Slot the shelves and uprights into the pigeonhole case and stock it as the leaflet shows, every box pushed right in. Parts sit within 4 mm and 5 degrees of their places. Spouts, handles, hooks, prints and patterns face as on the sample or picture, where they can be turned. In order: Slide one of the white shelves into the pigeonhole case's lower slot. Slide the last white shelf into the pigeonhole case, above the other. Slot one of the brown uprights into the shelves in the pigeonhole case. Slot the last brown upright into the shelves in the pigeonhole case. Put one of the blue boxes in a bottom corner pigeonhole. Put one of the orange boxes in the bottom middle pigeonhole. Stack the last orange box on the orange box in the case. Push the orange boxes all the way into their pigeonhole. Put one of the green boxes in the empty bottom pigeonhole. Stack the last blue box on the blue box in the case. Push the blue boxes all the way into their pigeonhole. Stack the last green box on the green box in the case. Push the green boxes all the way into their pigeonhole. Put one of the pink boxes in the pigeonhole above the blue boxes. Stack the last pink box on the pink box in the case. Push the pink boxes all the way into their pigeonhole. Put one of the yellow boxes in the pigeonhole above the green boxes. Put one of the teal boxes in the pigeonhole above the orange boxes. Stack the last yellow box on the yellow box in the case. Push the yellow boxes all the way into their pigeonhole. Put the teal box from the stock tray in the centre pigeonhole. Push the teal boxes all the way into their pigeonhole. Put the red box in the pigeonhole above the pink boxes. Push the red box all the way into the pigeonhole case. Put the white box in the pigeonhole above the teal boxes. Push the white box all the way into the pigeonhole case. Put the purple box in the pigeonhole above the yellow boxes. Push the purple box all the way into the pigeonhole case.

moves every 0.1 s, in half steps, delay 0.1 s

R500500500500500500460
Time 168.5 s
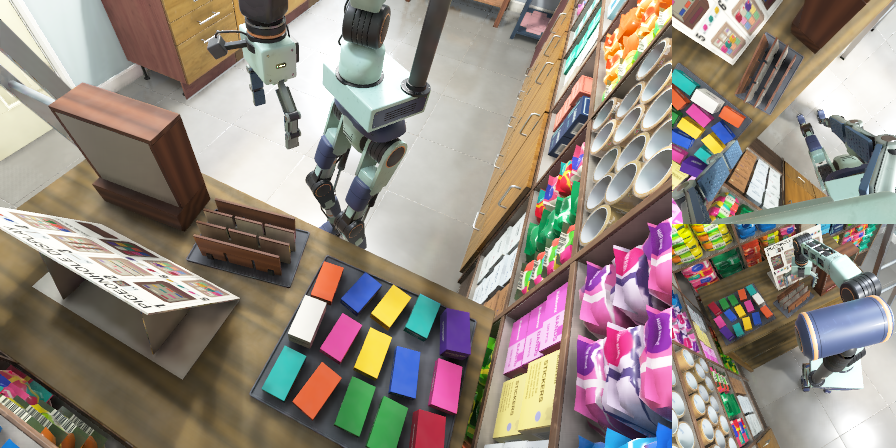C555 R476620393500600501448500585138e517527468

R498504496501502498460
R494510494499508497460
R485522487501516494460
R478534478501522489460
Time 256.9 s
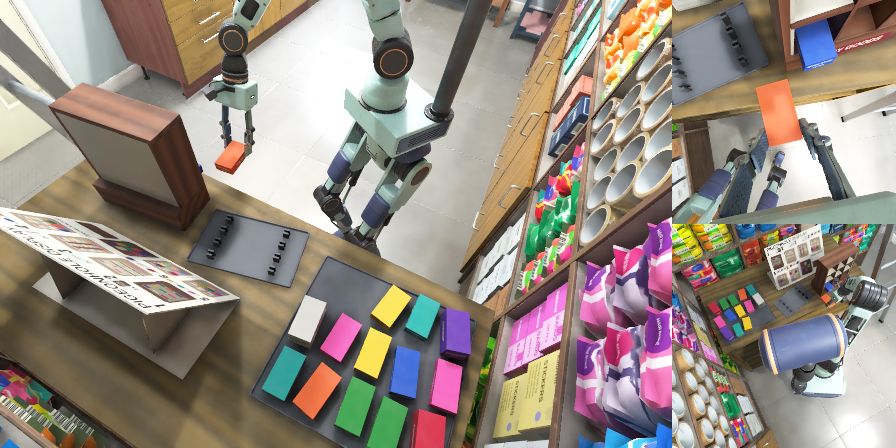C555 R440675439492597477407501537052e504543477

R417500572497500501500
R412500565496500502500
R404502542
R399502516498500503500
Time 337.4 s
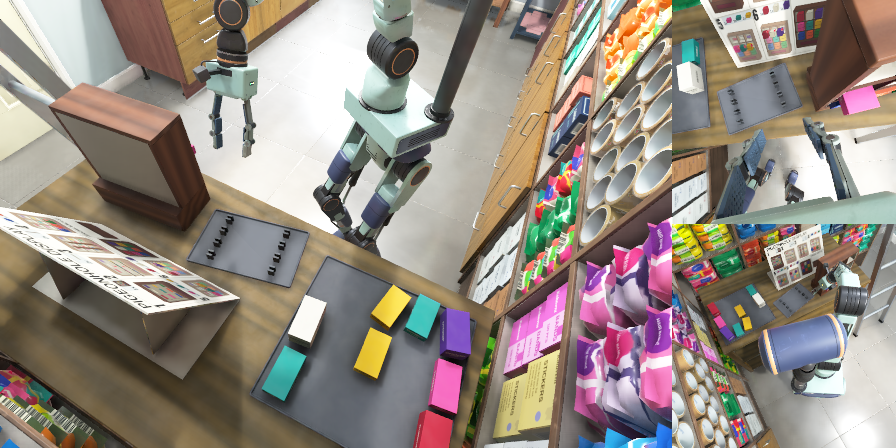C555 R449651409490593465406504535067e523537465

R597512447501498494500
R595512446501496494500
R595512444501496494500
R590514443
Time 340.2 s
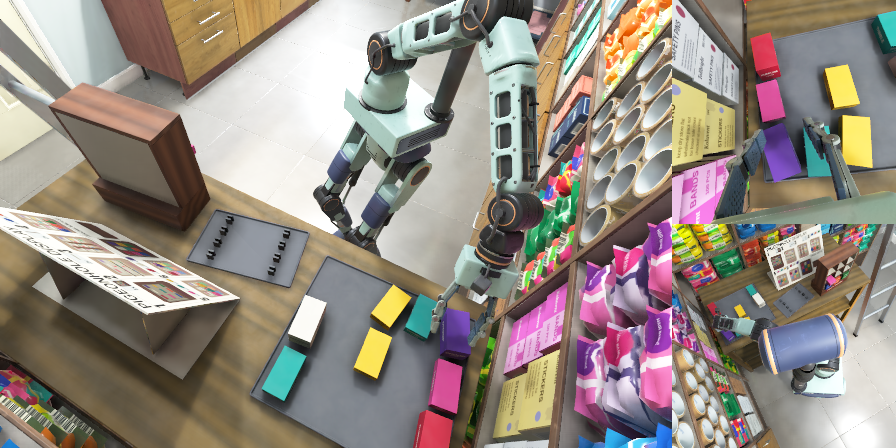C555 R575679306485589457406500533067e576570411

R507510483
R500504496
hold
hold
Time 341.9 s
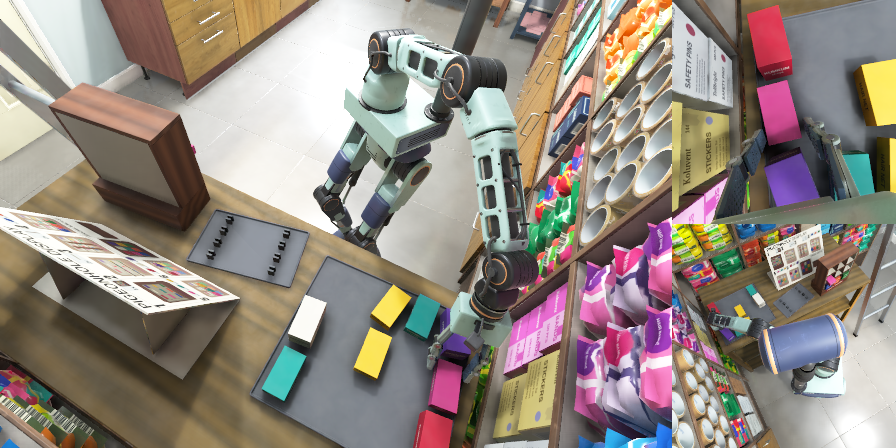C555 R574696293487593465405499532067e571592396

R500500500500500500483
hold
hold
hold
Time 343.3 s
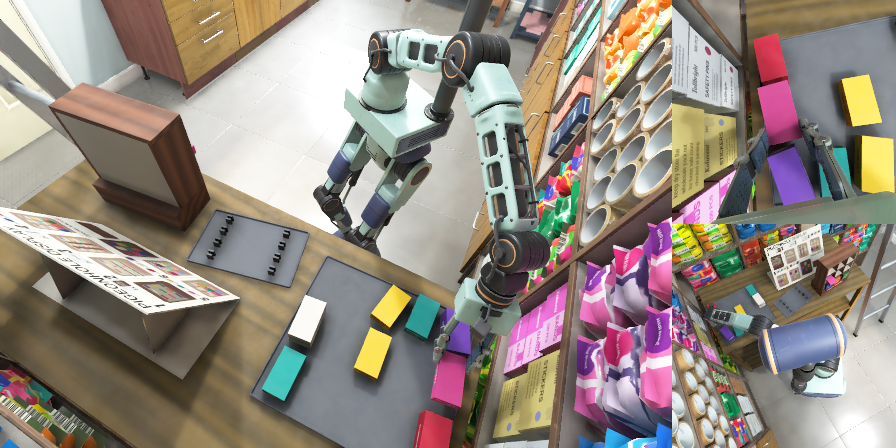C555 R571680295487593464406500533052e569583400

R418458559
R414470566
R416480570
R417484572
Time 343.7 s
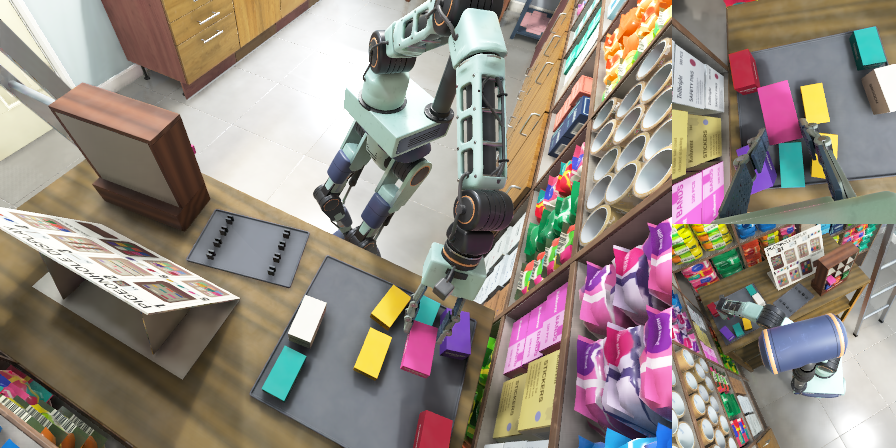C555 R553672308488592464406500533052e561566409

R419488573
R418490575
R419492578503502499500
R420492579
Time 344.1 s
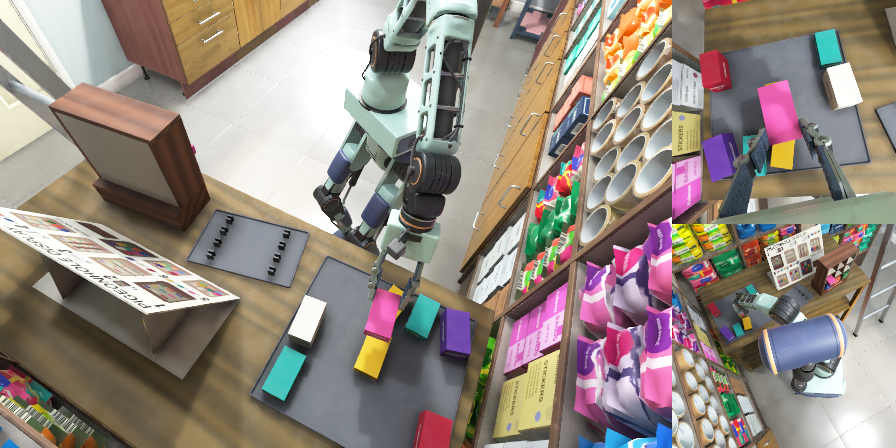C555 R536669324488593464406500533052e551554420

R422492580
R422492580
R424492581
R426492582
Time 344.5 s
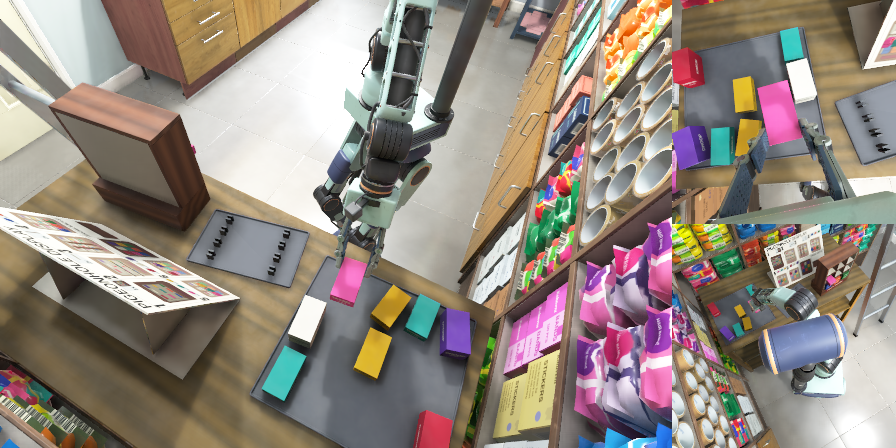C555 R519667342488593465406501533052e542545431

R426492582
R425492584502502501500
R427492583
R429492584
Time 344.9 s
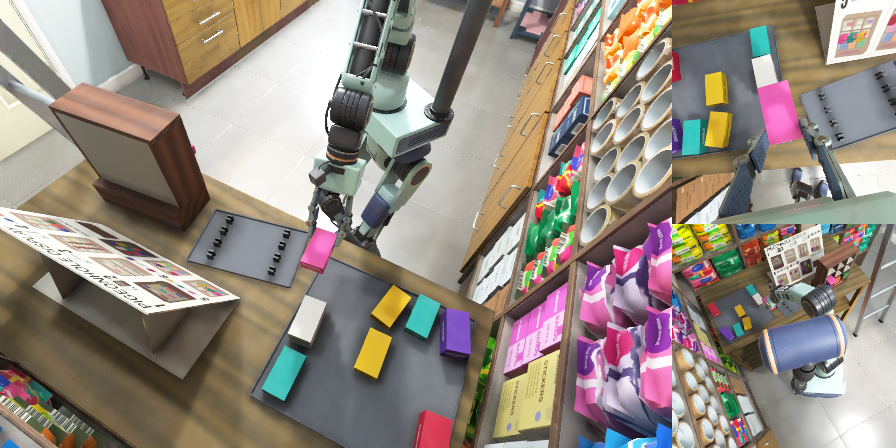C555 R503665360487593465406500534052e535540444

R426490585
R425490586
R429490584
R429492584
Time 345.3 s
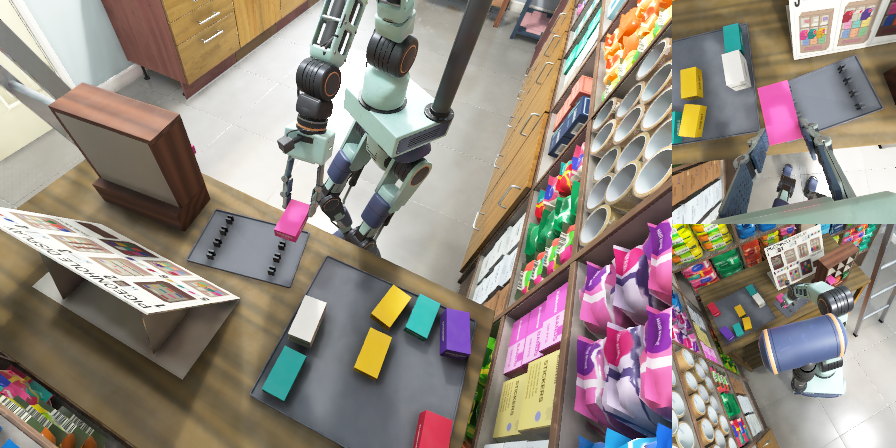C555 R487663379488593465406501534052e530537456

R428490586
R427488587
R431488585
R431490585502502501500
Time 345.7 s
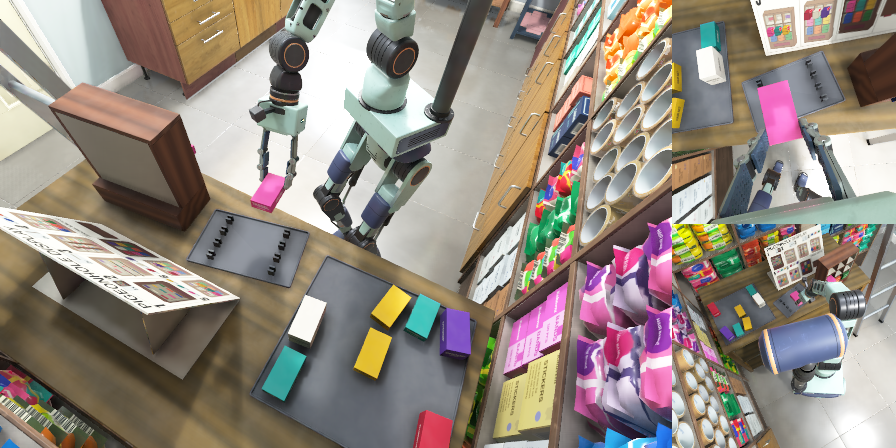C555 R472661397488593465406501534052e528535465

R429488584
R427486587
R428486586
R429488584
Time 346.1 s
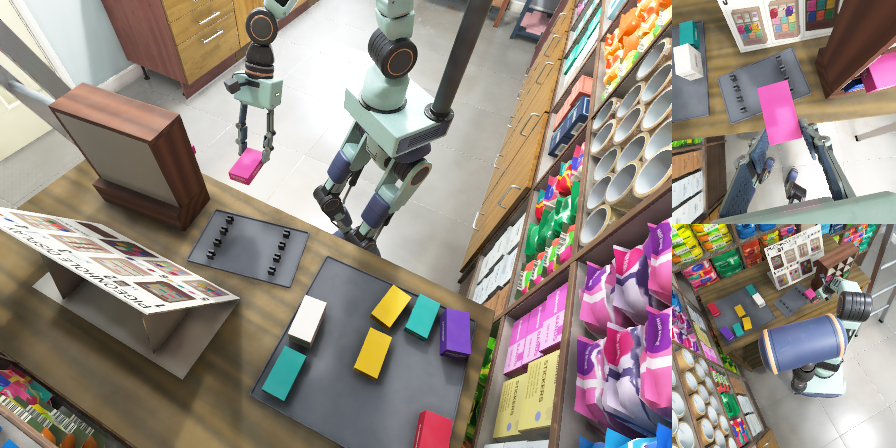C555 R457658416488593465406501535052e526535470

R427486583
R427484583
R424482581
R422484575
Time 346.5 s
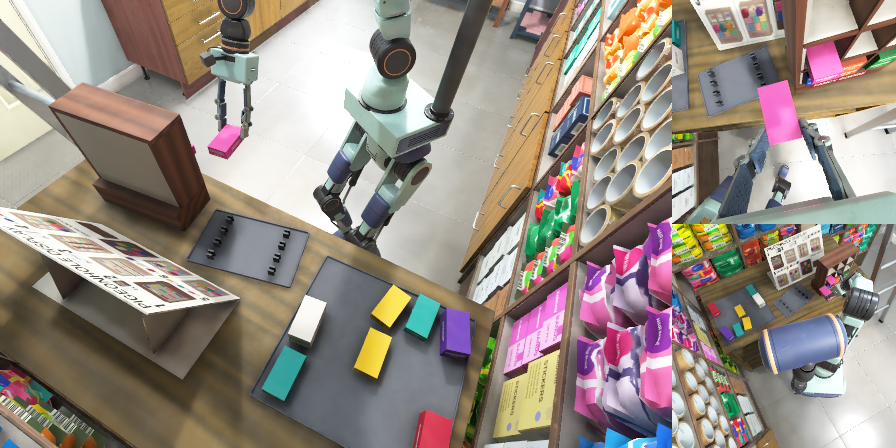C555 R441655434488593465406501535052e520536473

R415482564e452518503
R416482546502502501500
R436488514
R462494490
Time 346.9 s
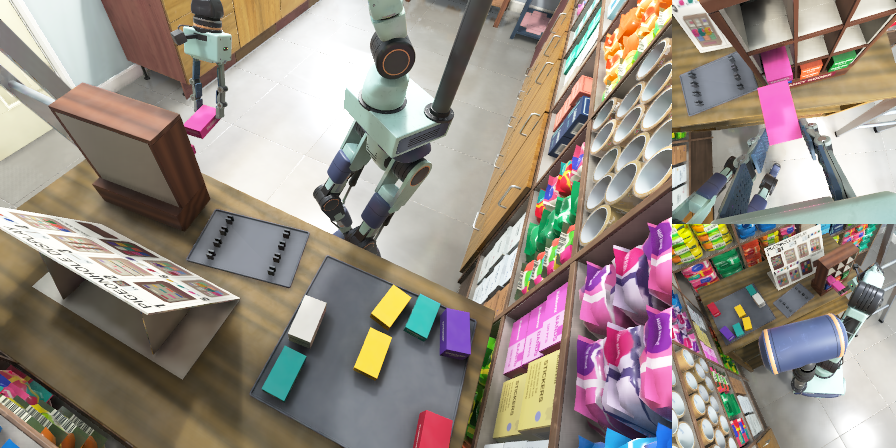C555 R424651446488593465407501536052e510540474

R484496484
R496498491
hold
hold
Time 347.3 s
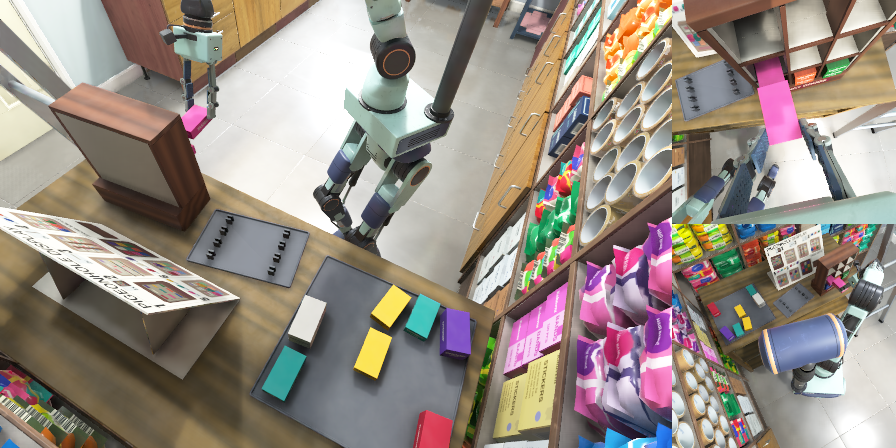C555 R421651444487593466407500536052e507542473

hold
hold
hold
R497500489
R491502476498500499500
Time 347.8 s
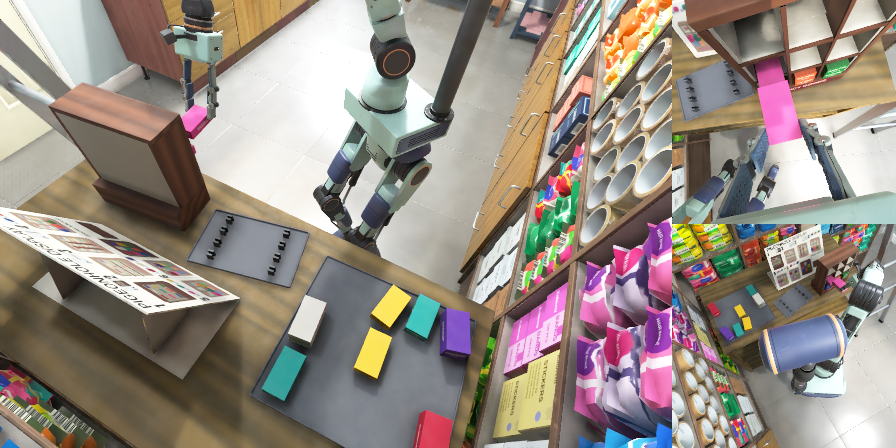C555 R421651444487593466407500536052e507542473

R485502457
R481502445
R477500439499500502500
R476500440
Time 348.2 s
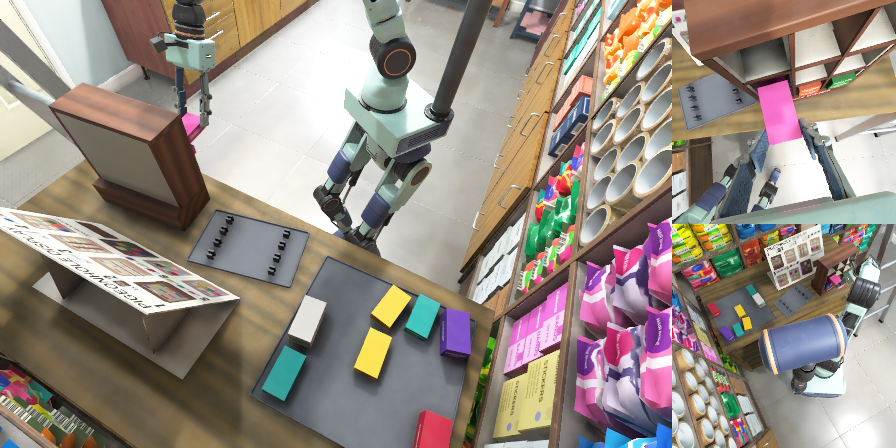C555 R417651434488593465407501536052e504544471

R479500444
R479500444
R485504454
R489506471
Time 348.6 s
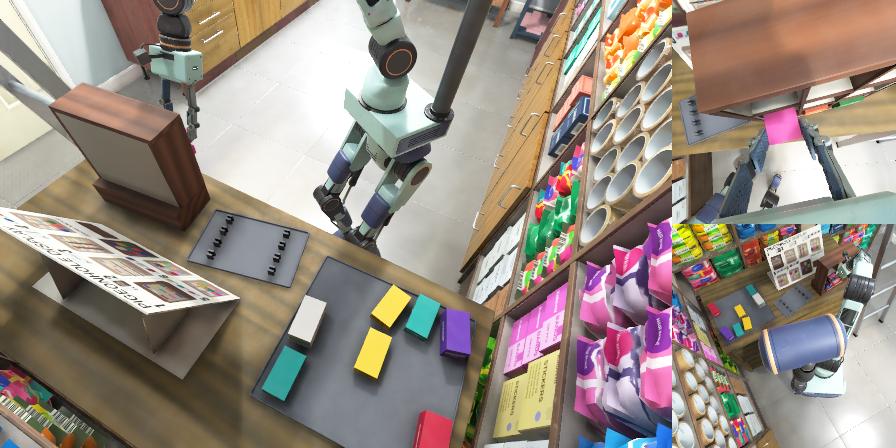C555 R412651422487593465407501536052e499547466

R496508486
R499508497
R500506500
hold
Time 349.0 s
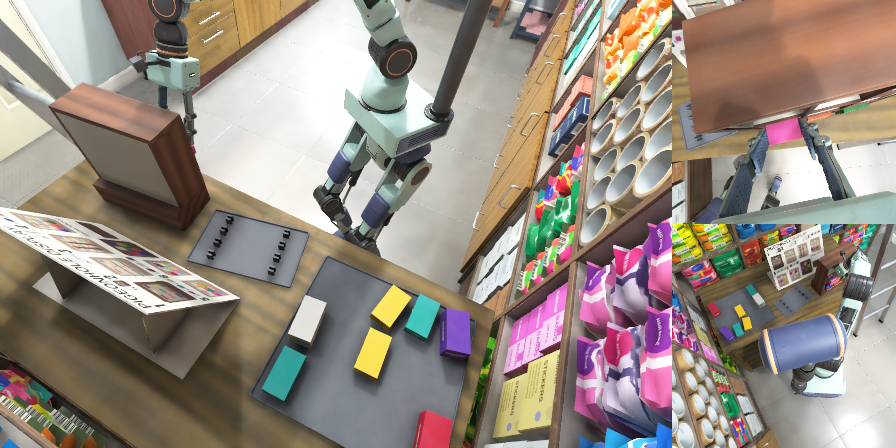C555 R411653419487593465407500536052e497549464

hold
hold
R500500500500500500510
hold
hold
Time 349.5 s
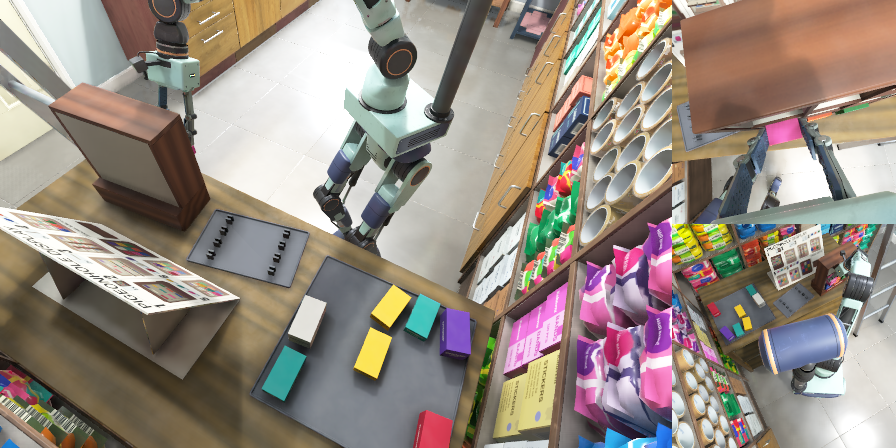C555 R411653419487593465407500536056e497549464

hold
hold
hold
R505510512
R509520524
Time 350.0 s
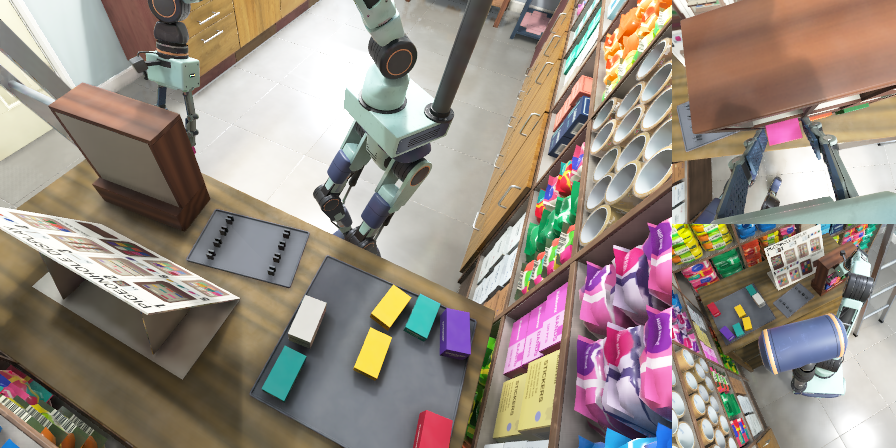C555 R411653419487593465407500536062e497549464

R513528537
R516532541
R510524531
R505512515
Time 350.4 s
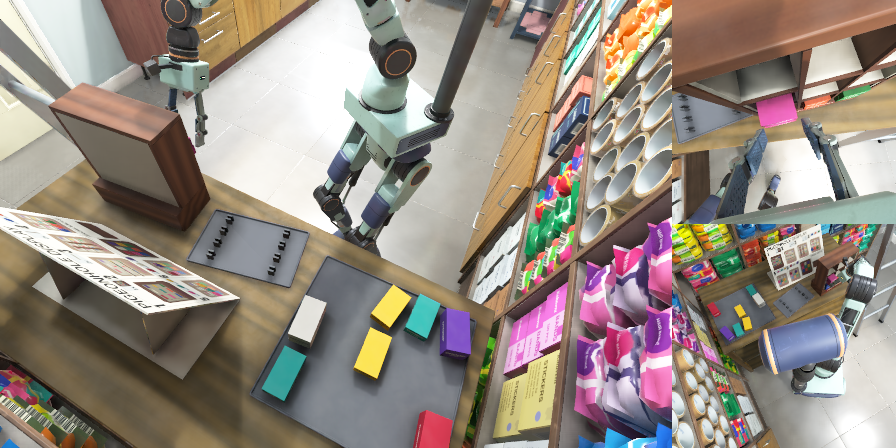C555 R414660427487593465407500536062e497548467

hold
hold
R500500500500500500468
hold
hold
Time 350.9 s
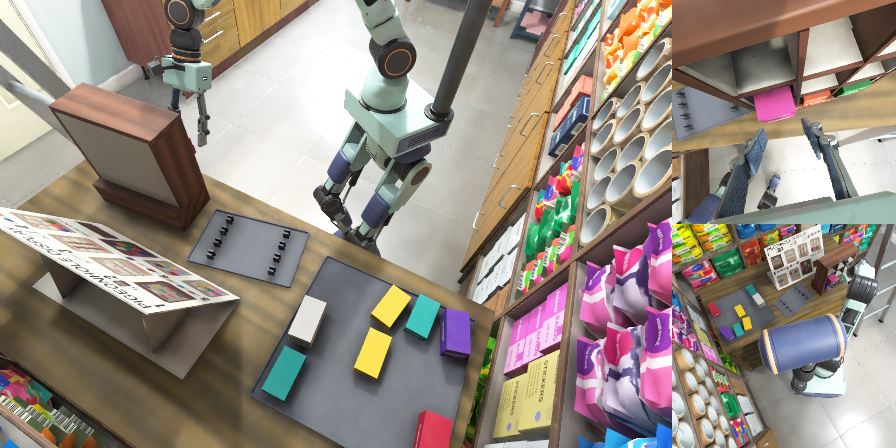C555 R415660428487593465407500536062e497548468

hold
hold
hold
R499500497
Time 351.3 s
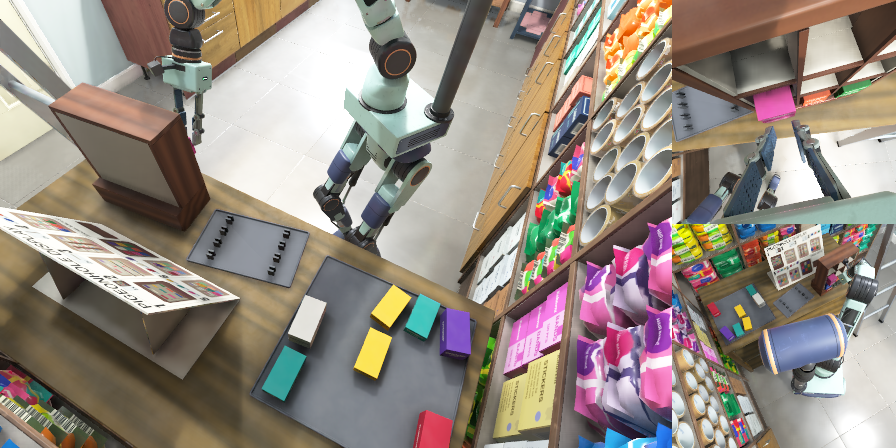C555 R415660428487593465407500536030e497548468

R497500489
R493500480
R489500471
R488500468
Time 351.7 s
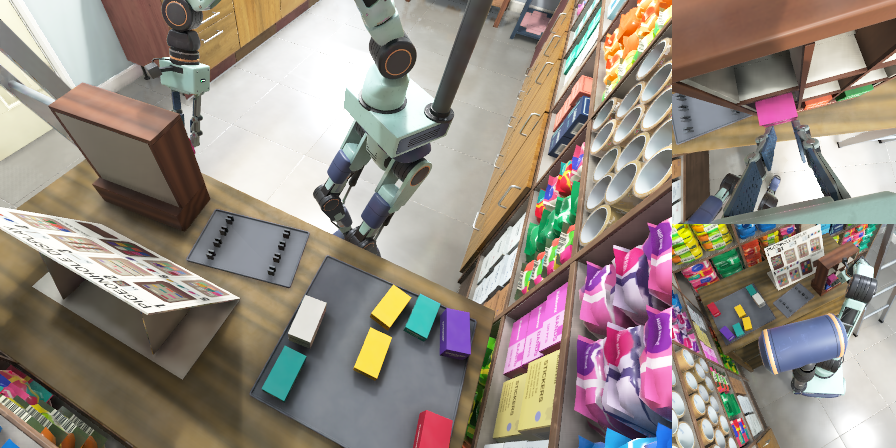C555 R414660425487593465407500536030e497549467

R492500474
R494500487
hold
hold
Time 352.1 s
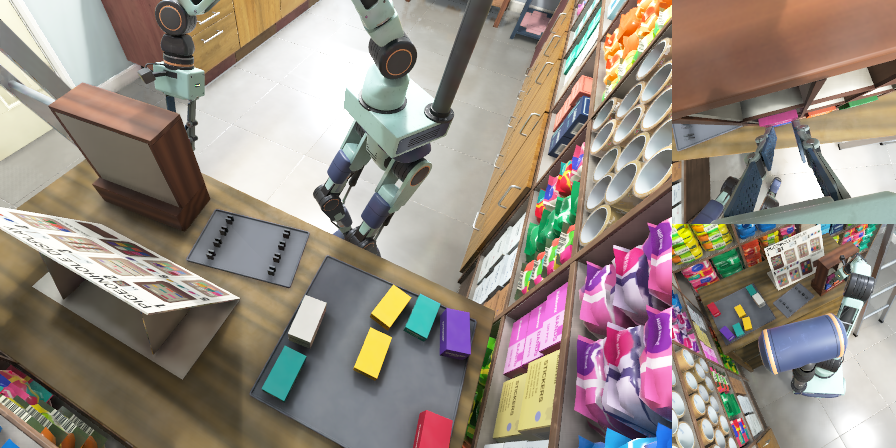C555 R412660421487593465407500536030e495550465

hold
R511500509500500500537
R528502516
R558502503
R585504480
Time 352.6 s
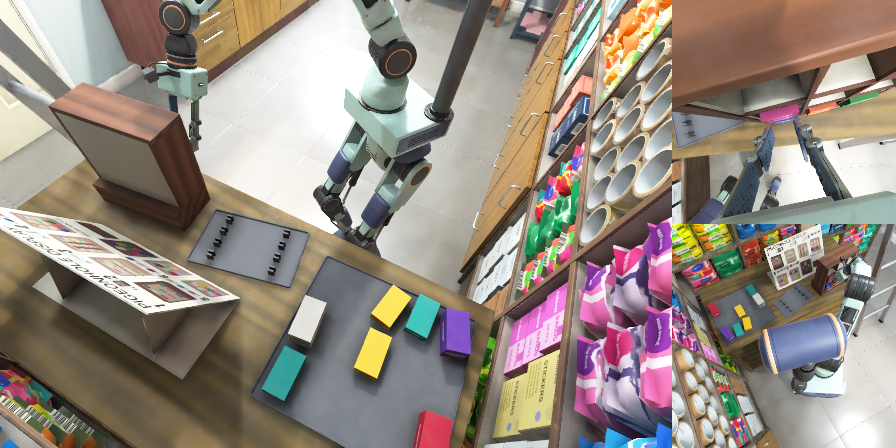C555 R414661423487593465407500536041e497549466

R598504462500502500500
R602506455
R600508451
R597508447
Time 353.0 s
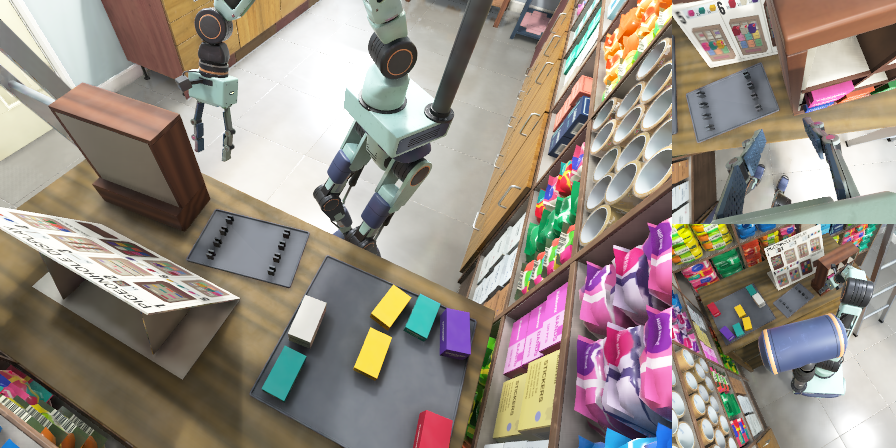C555 R434662416486592465407500537067e509542466

R596506445499502497500
R596506442
R594508441
R591508437
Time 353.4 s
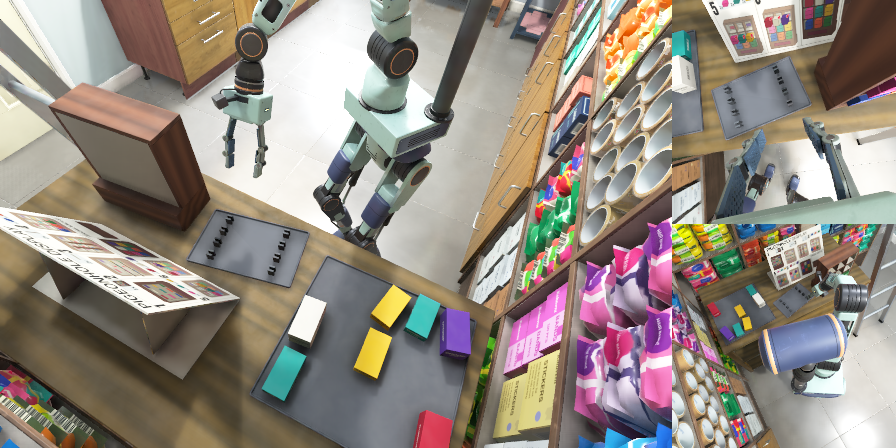C555 R455663404486592465408500538067e520538464

R590508436
R591508434501502498500
R587508432
R586508430
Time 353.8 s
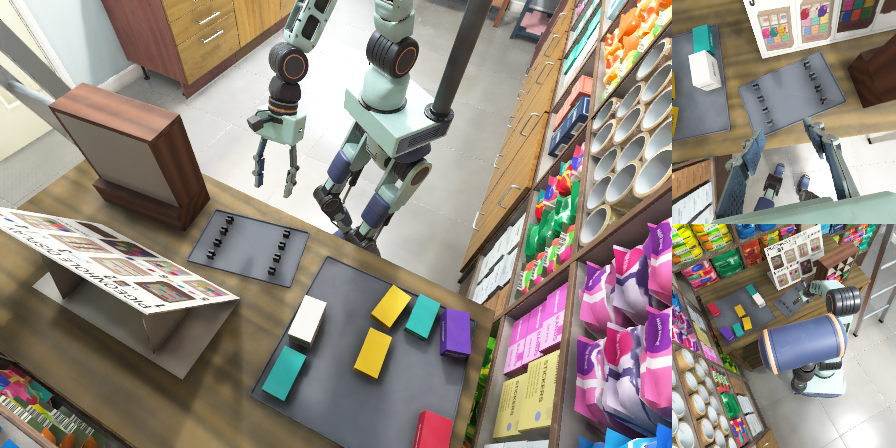C555 R475665390486593465408500539067e527537460

R585510429
R586508427498502499500
R582508425
R579510426e541512448
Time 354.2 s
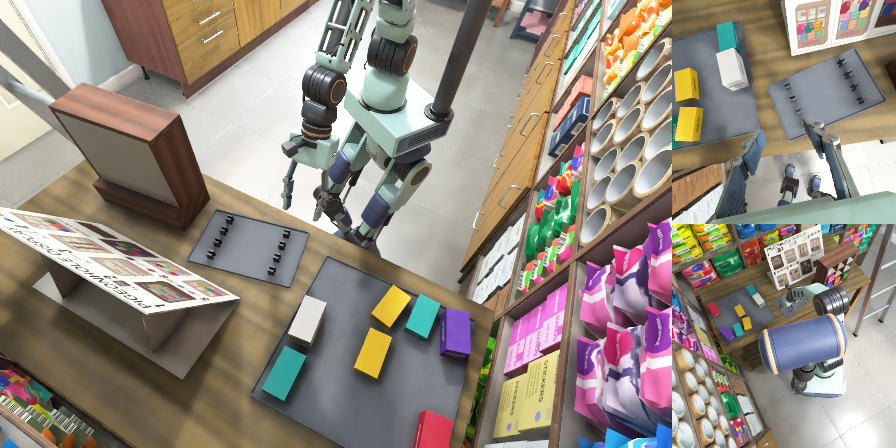C555 R493667374485593466408500539067e533537452

R580512421e546516443
R581512419500502500500e543520444
R576512419e541524445
R573512417e542528446
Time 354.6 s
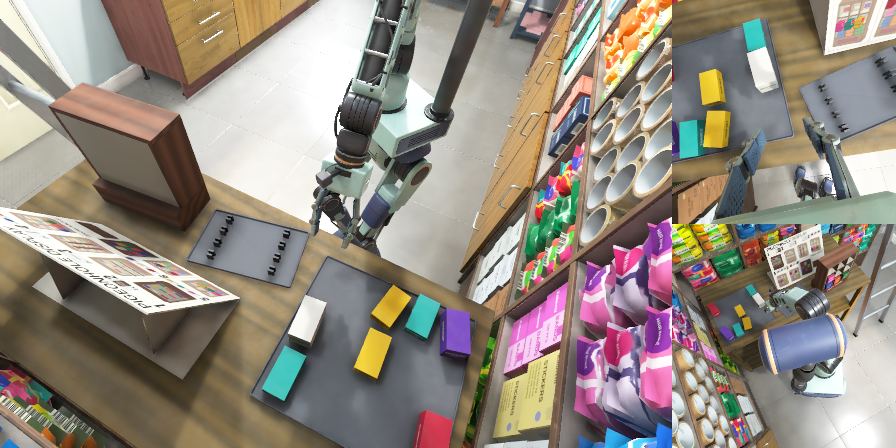C555 R510669358485593466409500540067e542541440

R571514416498500499500e543532444
R568514414e541536445
R565516410498502499500e538542441
R562518409
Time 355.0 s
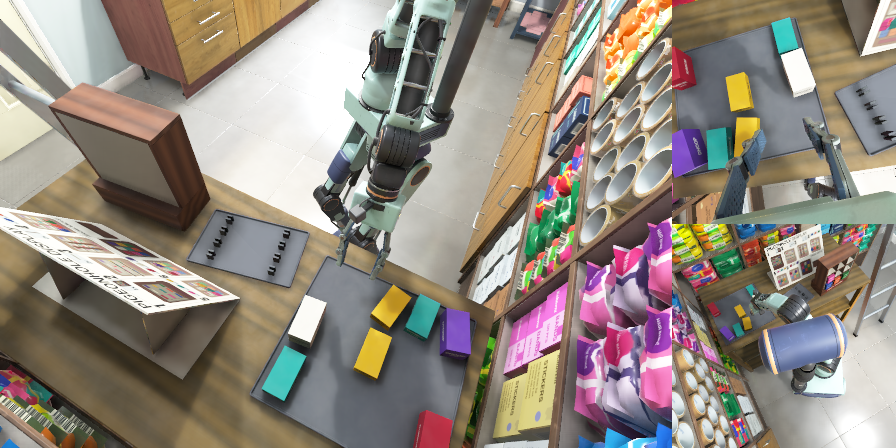C555 R525672339485593466409500541067e551548427

R554522409
R546524416
R531524435
R514520460
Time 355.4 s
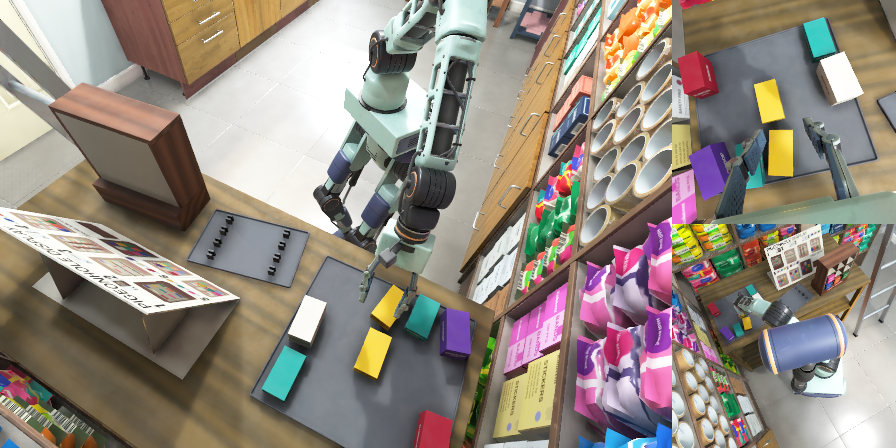C555 R537677320484593467409500542067e558560414

R503512483
R500502496
hold
hold
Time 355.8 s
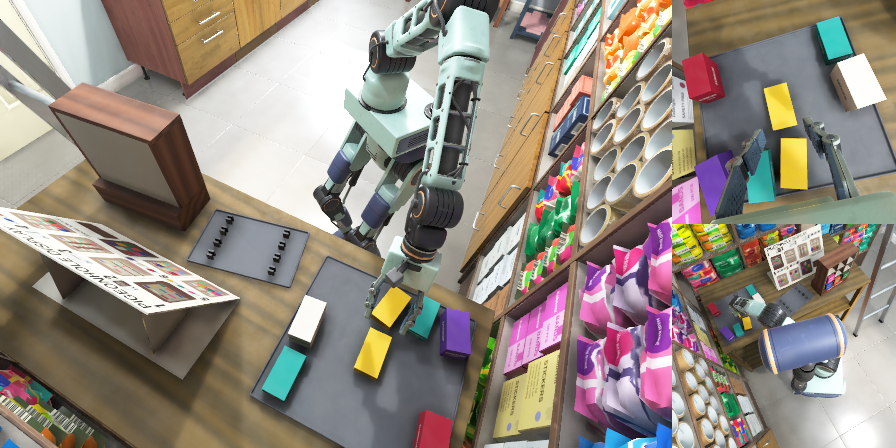C555 R539680314485593466409500542067e559564410

hold
hold
hold
R499516495
R497532489500502500500
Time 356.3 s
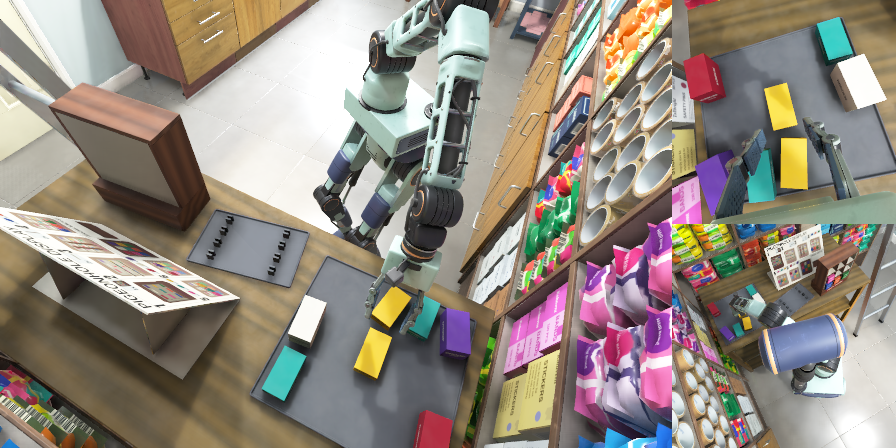C555 R539680314485593465409501542067e559564410

R495548485
R492554482
R492552482
R494544483
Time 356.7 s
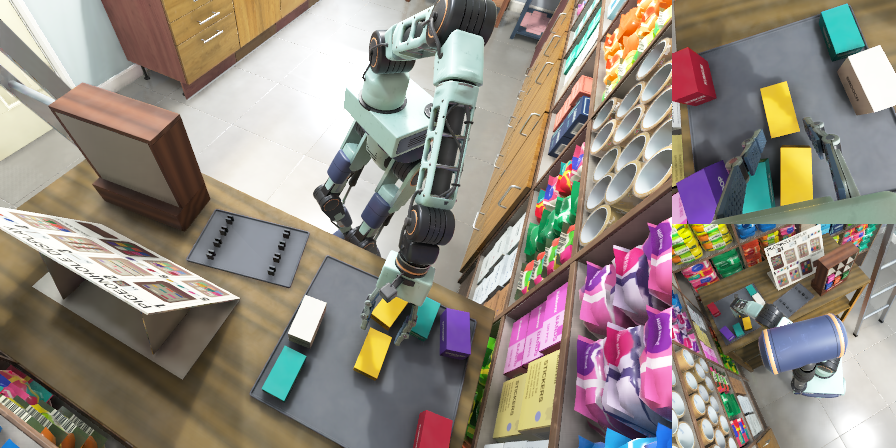C555 R537691311484593466409500543067e558571405

R495528488
R496514495
hold
hold
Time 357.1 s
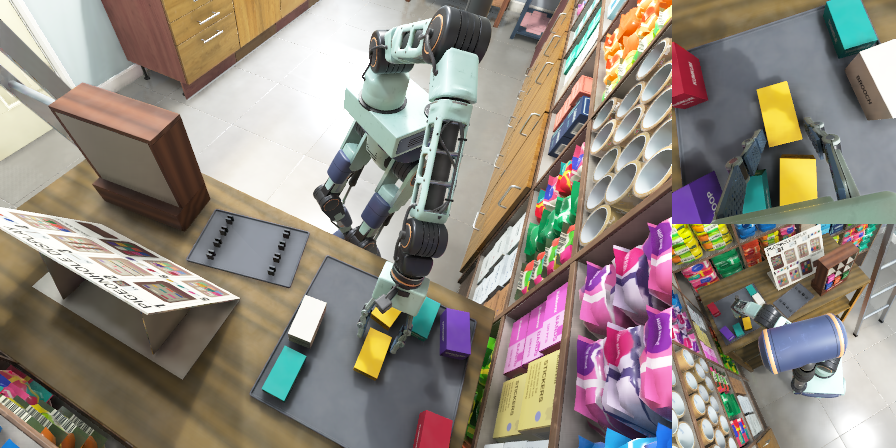C555 R536696309484593466409500543067e558576402

hold
R501500498502500501483
hold
hold
R499500502
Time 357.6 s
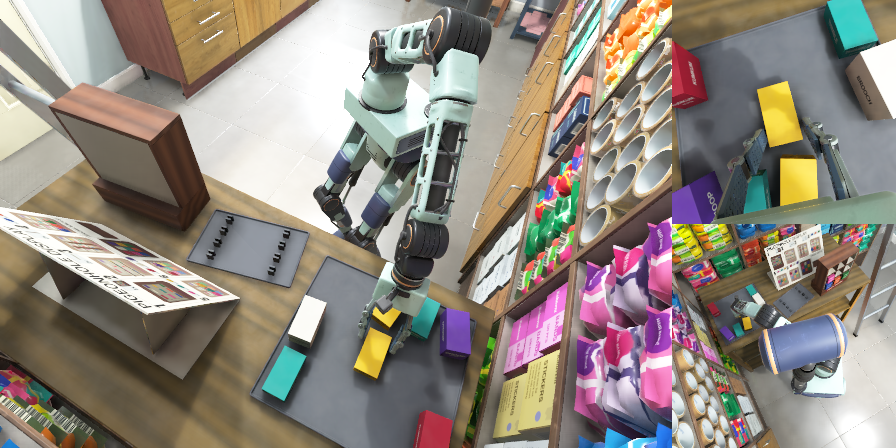C555 R537696309484593466409500542058e558576401

hold
hold
hold
R500482500
R500464504
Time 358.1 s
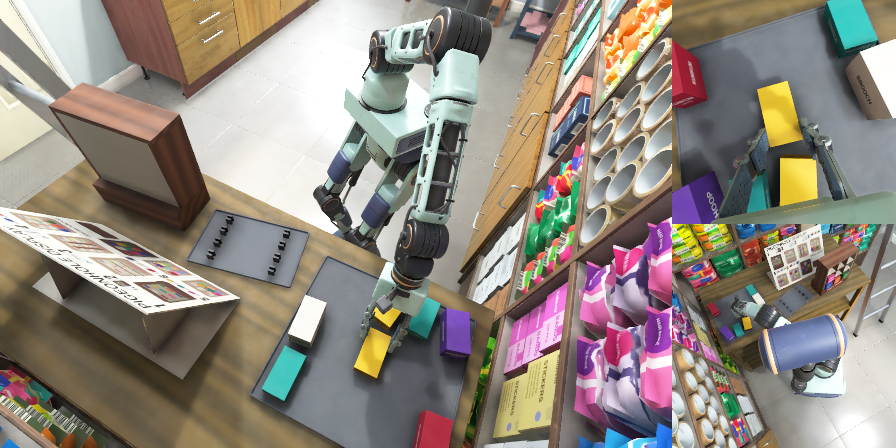C555 R536696309484593466409500542052e558576401

R491440520
R481428542
R466436568
R456454585500498500500
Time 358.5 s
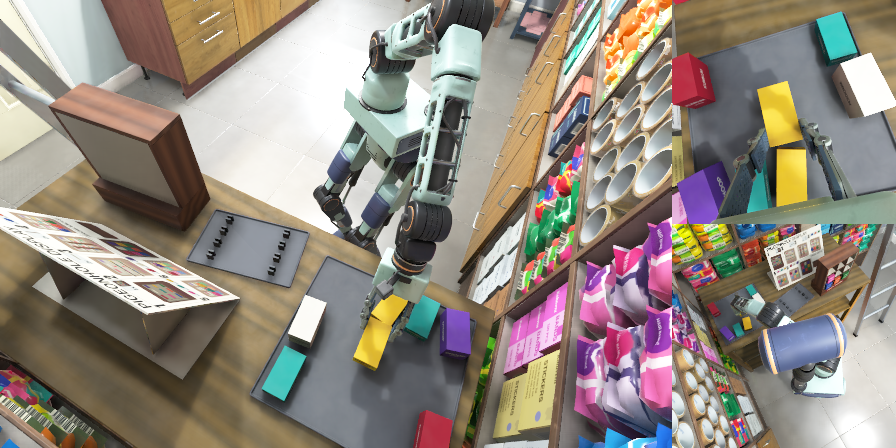C555 R535685313484593466409500542052e557567408

R447468592
R444474594
R444480594
R442482593
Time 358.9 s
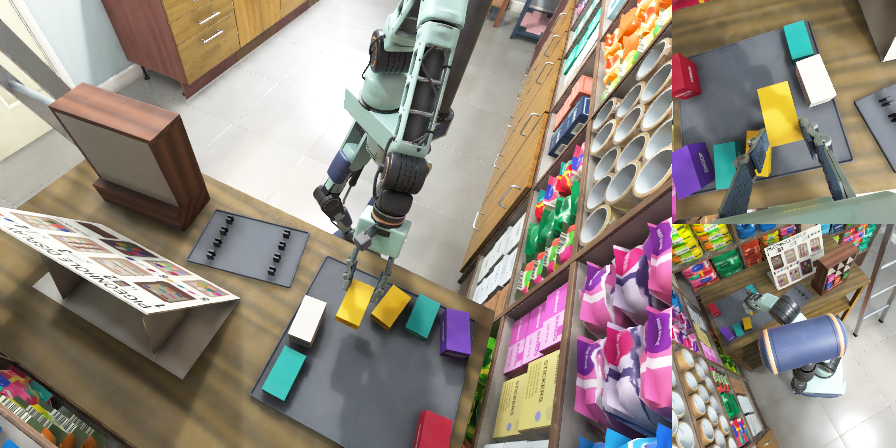C555 R524676333484593465409500541052e550552421

R440482592
R438484591502498501500
R437486590
R435486590
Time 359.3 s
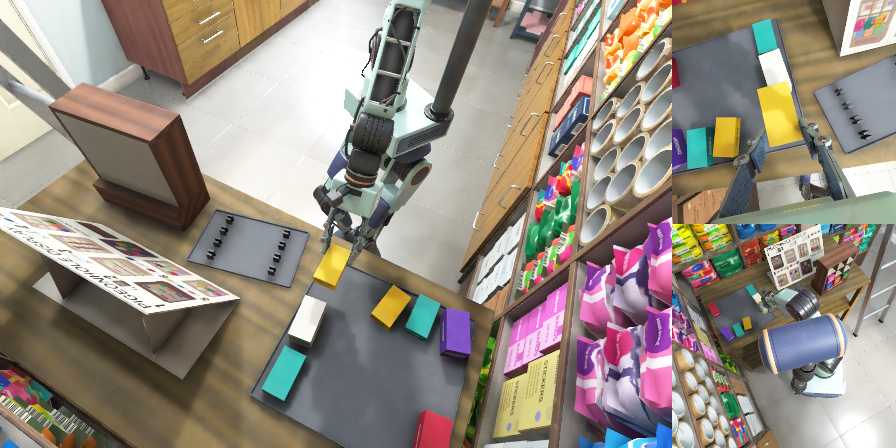C555 R511672353485593465409500541052e542543435

R434486587
R431488588
R431490588
R429490588501498498500
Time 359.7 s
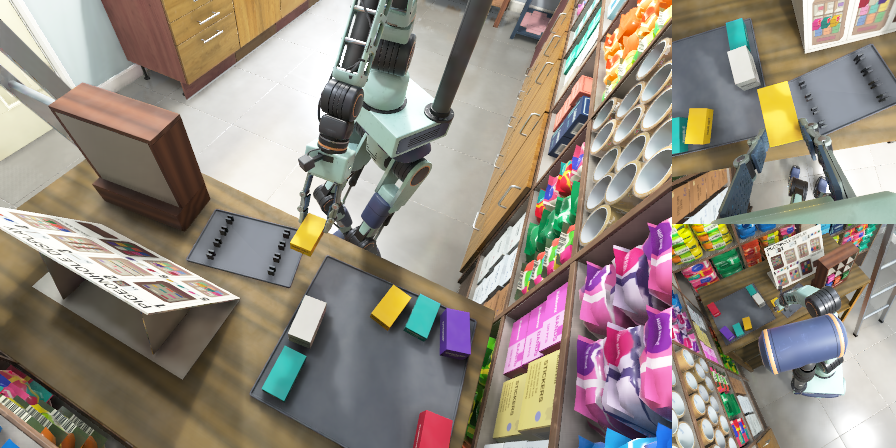C555 R497669372485593465409500540052e534538449

R427488587
R425488586502500501500
R424490585
R425492584502498501500
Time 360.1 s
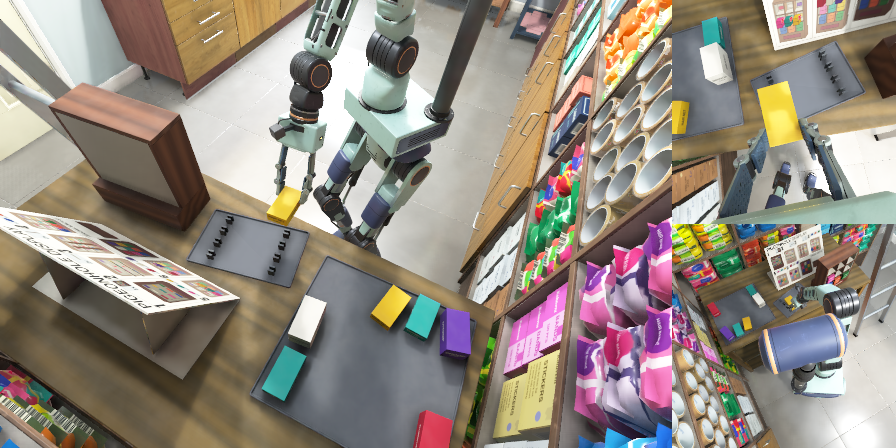C555 R482666391486593465408501540052e529536461

R422492584
R421490582
R423490578
R421492577
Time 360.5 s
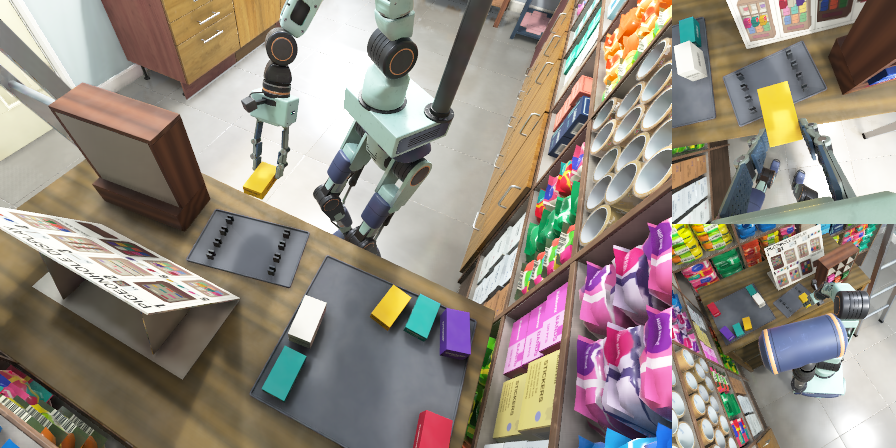C555 R466664409486593465408501539052e526535468

R419492578502500501500
R417490577502498501500
R415490576
R414492573
